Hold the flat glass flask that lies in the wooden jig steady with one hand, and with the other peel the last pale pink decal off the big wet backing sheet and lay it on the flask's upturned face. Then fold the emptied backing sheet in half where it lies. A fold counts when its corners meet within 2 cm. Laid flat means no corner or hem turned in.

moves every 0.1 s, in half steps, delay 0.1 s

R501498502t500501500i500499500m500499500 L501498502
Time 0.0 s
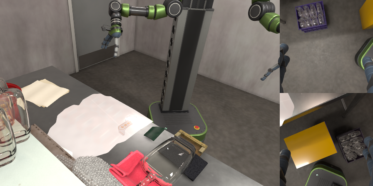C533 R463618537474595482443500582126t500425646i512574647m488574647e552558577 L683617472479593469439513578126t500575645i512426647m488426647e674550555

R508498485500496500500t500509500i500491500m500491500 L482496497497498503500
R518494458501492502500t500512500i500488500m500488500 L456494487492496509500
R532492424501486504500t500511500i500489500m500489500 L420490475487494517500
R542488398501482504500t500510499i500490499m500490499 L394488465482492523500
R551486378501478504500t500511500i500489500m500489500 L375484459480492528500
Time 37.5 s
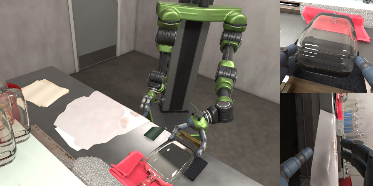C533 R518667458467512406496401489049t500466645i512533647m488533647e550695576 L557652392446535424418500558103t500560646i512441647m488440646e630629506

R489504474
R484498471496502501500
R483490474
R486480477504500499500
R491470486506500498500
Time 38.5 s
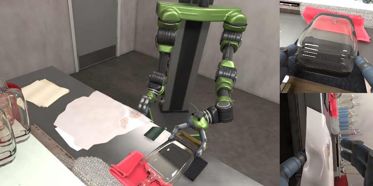C533 R515662452463510408496400491049t500466645i512533647m488533647e548694566 L557652392446535424418500558103t500560646i512441647m488440646e630629506

R504476507
R504486505
hold
hold
hold
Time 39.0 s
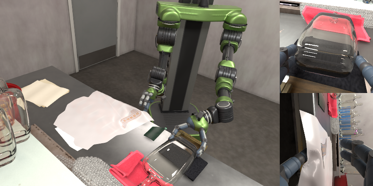C533 R516658453463514408495401487049t500466645i512533647m488533647e547694561 L557652392446535424418500558103t500560646i512441647m488440646e630629506

R503500501496504501500t500505500i500494500m500494500
R503504501492506502500t500509500i500492500m500492500
R503506503489508506500t500504499i500496499m500496499
R501508504487510506500t500502500i500498500m500497500
R501508504487510506500t500504500i500495500m500495500
R503508503487510506500t500504500i500496500
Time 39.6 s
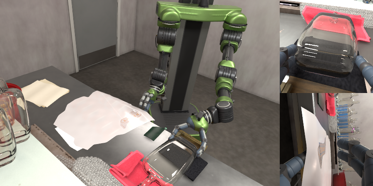C533 R516658453459509409496400492038t500472645i512527646m488527646e548694565 L557652392446535424418500558103t500560646i512441647m488440646e630629506

R503506503487510506500t500504500i500495500m500495500
R503506503487510506500i500499500
R503508501487510506500t500507498i500494498m500494498
R503508501487510506500t500501500i500499500m500498500
Rt500506499i500495499m500494499
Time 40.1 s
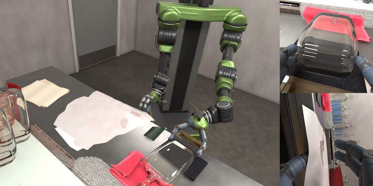C533 R516660453453499412500400501027t500477645i512522646m488520646e550695571 L557652392446535424418500558103t500560646i512441647m488440646e630629506

Rt500499501i500501501m500500501
Rt500499501m500503501
Rt500497501
Rm500503500
hold
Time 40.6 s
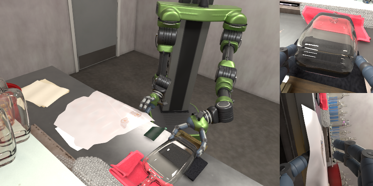C533 R516661453450495413502400504024t500479645i512521646m488520647e550695573 L557652392446535424418500558103t500560646i512441647m488440646e630629506

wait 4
R500502500509500495500
R499506498518500490500
R496506495527500485500
R494506494529500484500
R492502490530500482500
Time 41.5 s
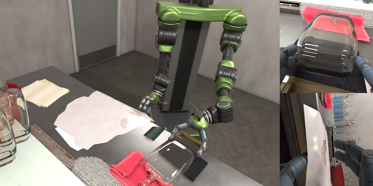C533 R516662453450504413498400497026t500478645i512521646m488521646e550695569 L557652392446535424418500558103t500560646i512441647m488440646e630629506

R490500489530500484500
hold
R497498497513500494500
hold
hold
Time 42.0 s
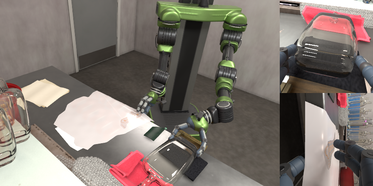C533 R514663451452523416489403480026t500478645i512521646m488521646e548693556 L557652392446535424418500558103t500560646i512441647m488440646e630629506

hold
Rt500502500i500498500m500498500
Rt500504500i500496500m500495500
Ri500496500
Rt500504500i500496500m500495500
Rt500504500i500496500m500495500
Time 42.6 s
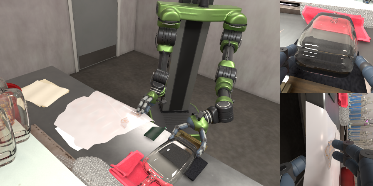C533 R514663451452524416488403479019t500481645i512518646m488517647e547693555 L557652392446535424418500558103t500560646i512441647m488440646e630629506

Rt500504500i500496500m500495500
Rt500504500i500496500m500495500
Rt500504500i500496500m500495500
Rt500504500i500496500m500495500
Rt500504500i500495500m500495500
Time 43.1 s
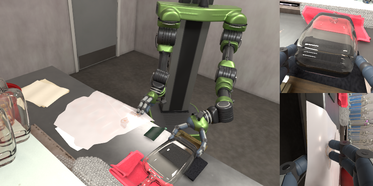C533 R514663451452524416488403479007t500487645i512512646m488510647e547693555 L557652392446535424418500558103t500560646i512441647m488440646e630629506

Rt500504500i500495500m500495500
Rt500504500i500495500m500495500
Rt500504500i500495500m500494499
Rt500505500i500495500m500493499
Rt500506500i500494500m500497499
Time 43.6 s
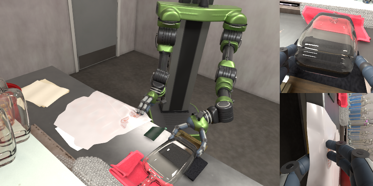C533 R514663451452524416488403479000t500491646i512507647m488507648e548692555 L557652392446535424418500558103t500560646i512441647m488440646e630629506

Rt500503499i500497499m500496498
Rt500508496i500493497m500491496
Rt500512494i500490495m500486495
R500498500t500514493i500488494m500485494
Ri500489495
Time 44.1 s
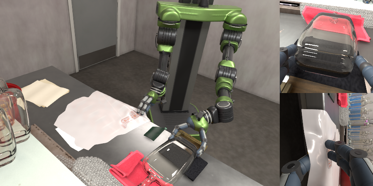C533 R514663451452524416488403479000t500492646i512506647m488508648e548693555 L557652392446535424418500558103t500560646i512441647m488440646e630629506

Ri500489495
hold
hold
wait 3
R506498506
R511496515
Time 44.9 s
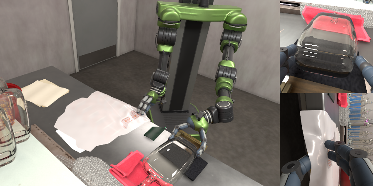C533 R514663451452524416488403479000t500492646i512505647m488508648e547692555 L557652392446535424418500558103t500560646i512441647m488440646e630629506

R518492522
R518492524
R514492518t500511496i500492497m500488496
Rt500508497i500494498m500490497
hold
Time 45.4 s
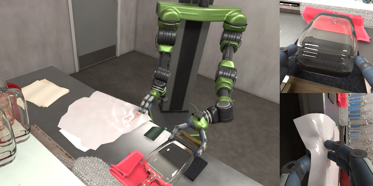C533 R516662454452524416488403479000t500492646i512505647m488507648e548693557 L557652392446535424418500558103t500560646i512441647m488440646e630629506

hold
Rm500491496
hold
Rt500506497i500496498m500493497
Rt500497499i500506499m500503498
R503500501498500501500t500486499i500516499m500514498
R503500503496500501500t500483499i500519499m500518498
R503502503494500502500m500516500
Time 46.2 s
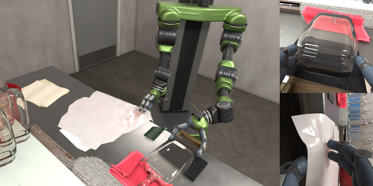C533 R517662455452524416488403479011t500484646i512513646m488513647e548693558 L557652392446535424418500558103t500560646i512441647m488440646e630629506

R504502505495500504500t500493500m500509500
R504504505493500504500
R504504505493500504500
R504506505491500505500
R504506507491500505500
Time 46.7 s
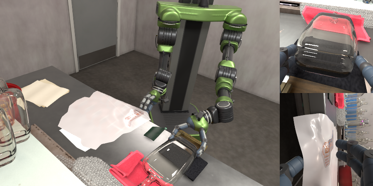C533 R517663455451519415490402484033t500474646i512525646m488525647e549694562 L557652392446535424418500558103t500560646i512441647m488440646e630629506

R504508507489500506500
R506506506489500506500
R506506506489500506500
hold
hold
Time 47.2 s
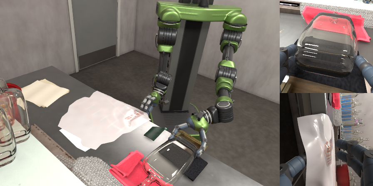C533 R518664456450511414494401490033t500474646i512525646m488525647e550695568 L557652392446535424418500558103t500560646i512441647m488440646e630629506

hold
R501498502
hold
R501498504
R506504511499498503500
R511510520497498503500
R515514527493498504500
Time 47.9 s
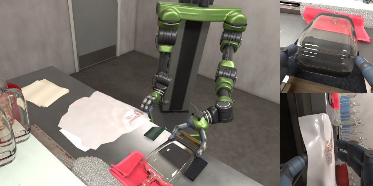C533 R518665457451510414495400491033t500474646i512525646m488525647e550695570 L557652392446535424418500558103t500560646i512441647m488440646e630629506

R518514530493498504500
R521510531491496505500
R519504532489496506500
R516492524489496506500
R511482515491496505500
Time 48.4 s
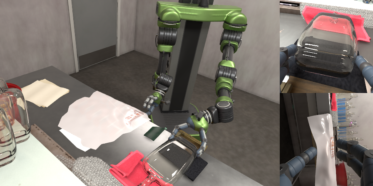C533 R522667462452503412498400497033t500474646i512525646m488525647e551695582 L557652392446535424418500558103t500560646i512441647m488440646e630629506

R506480506
hold
hold
hold
hold
R508492510
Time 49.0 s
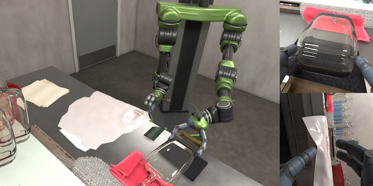C533 R523664464454500411500400500033t500474646i512525646m488525647e551695584 L557652392446535424418500558103t500560646i512441647m488440646e630629506

R514486517
R513474513
R504466501
R493472485
R486488475
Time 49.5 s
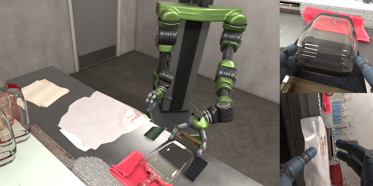C533 R524661465454500411500400500033t500474646i512525646m488525647e551695584 L557652392446535424418500558103t500560646i512441647m488440646e630629506

R482506472
R481512473
R482518476
R485518480
R486520482
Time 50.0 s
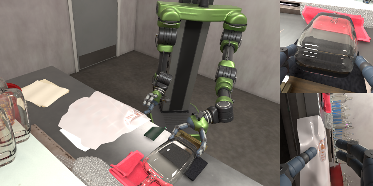C533 R520662459454500411500400500033t500474646i512525646m488525647e551695578 L557652392446535424418500558103t500560646i512441647m488440646e630629506

R488518483
R490512489
R494506494
hold
hold
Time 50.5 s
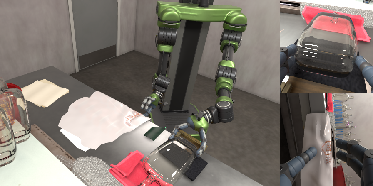C533 R518665456454500411500400500033t500474646i512525646m488525647e551695577 L557652392446535424418500558103t500560646i512441647m488440646e630629506

hold
hold
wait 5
R499500496
R495504491
R491506486
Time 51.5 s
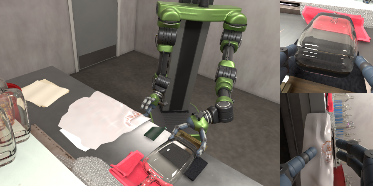C533 R518665456454500411500400500033t500474646i512525646m488525647e551695577 L557652392446535424418500558103t500560646i512441647m488440646e630629506

R491506484
R489506485
R491506486
R492504490
hold
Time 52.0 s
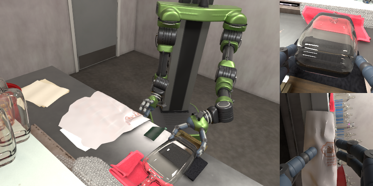C533 R516667453454500411500400500033t500474646i512525646m488525647e550695575 L557652392446535424418500558103t500560646i512441647m488440646e630629506

hold
hold
hold
hold
hold
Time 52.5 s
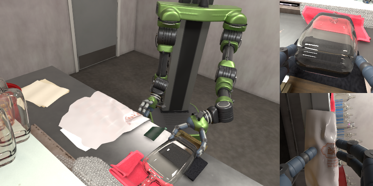C533 R515667452454500411500400500033t500474646i512525646m488525647e550695574 L557652392446535424418500558103t500560646i512441647m488440646e630629506

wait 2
R503492516503504497500
R501486529509508495500
R493478538514512491500
R481474538520514489500
R470472537521516487500
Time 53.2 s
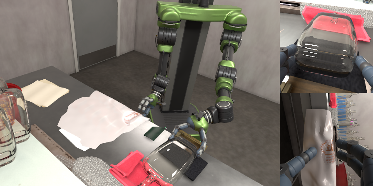C533 R515665456450506414497400495033t500474646i512525646m488525647e550695574 L557652392446535424418500558103t500560646i512441647m488440646e630629506

R464470533523516486500
R466472524519514487500
R467476515514510491500
R470484504
R473488496
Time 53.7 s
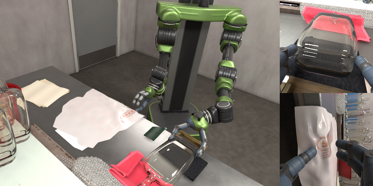C533 R508661461444521420488402483033t500474646i512525646m488525647e548694562 L557652392446535424418500558103t500560646i512441647m488440646e630629506

R482494495502502499500
R491494497
hold
hold
hold
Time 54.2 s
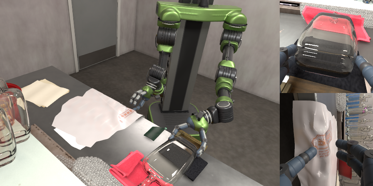C533 R504660460443523421487403482033t500474646i512525646m488525647e547693559 L557652392446535424418500558103t500560646i512441647m488440646e630629506

R505500496t500498500i500502501m500502500
R508500493t500490500i500510501m500510500
R511500490t500482500i500518500m500518500
R513500489
R513500487
R513500487
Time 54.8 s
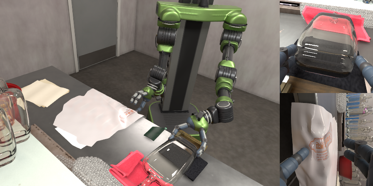C533 R506660459443523421487403482065t500458646i512540647m488541647e547693558 L557652392446535424418500558103t500560646i512441647m488440646e630629506

R513500487
R513500487
R513500487
R515500487
R515500489
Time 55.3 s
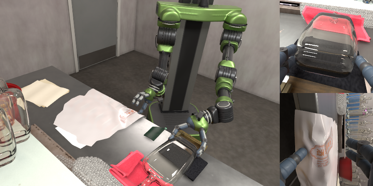C533 R508661456443523421487403482069t500456646i512543646m488543647e547693556 L557652392446535424418500558103t500560646i512441647m488440646e630629506

R513502489
R511504490
R510506491
R506510492
R503512495
